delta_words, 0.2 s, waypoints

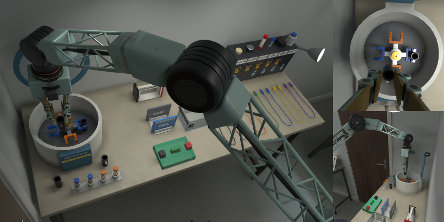R -245 931 626, 2 100 -2, 95 -2 31, 26. Base. Camera 1997, 13 79 60, 99 -16 0

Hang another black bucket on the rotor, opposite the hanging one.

R left 41 down 24 away 13 tipaway 1 ccw 4 tipleft 1 close 9 B500500500
